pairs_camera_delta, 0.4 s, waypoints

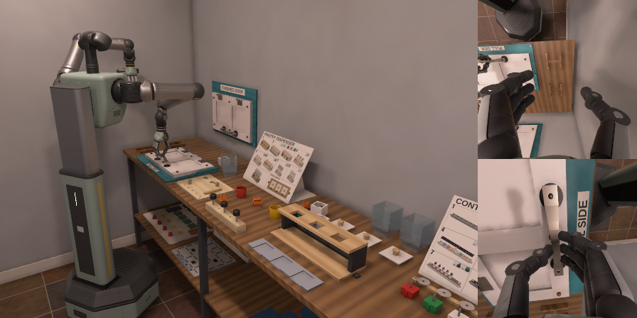R -486 -33 2310, -5 96 29, -84 12 -54, 6, tips 0 -14 145, 23 10 147, 0 10 147, -23 10 146. L -732 -486 2524, 0 95 31, -45 -28 85, 76, tips 0 48 145, 23 -46 147, 0 -46 146, -23 -46 147. Base. Camera 1619, 0 -95 -32

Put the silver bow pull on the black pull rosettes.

R: position x=-1 y=+1 z=+1 grip=-6 thumb thumb_x=+0 thumb_y=+25 thumb_z=-13 index index_x=+0 index_y=-14 index_z=-6 middle middle_x=+0 middle_y=-15 middle_z=-7 ring ring_x=+0 ring_y=-14 ring_z=-6 | L: position x=+0 y=+0 z=+0 grip=+1 thumb thumb_x=+0 thumb_y=+0 thumb_z=+0 index index_x=+0 index_y=+0 index_z=+0 middle middle_x=+0 middle_y=+0 middle_z=+0 ring ring_x=+0 ring_y=+0 ring_z=+0 | base forward=+0 left=+0 turn_left=+0.0
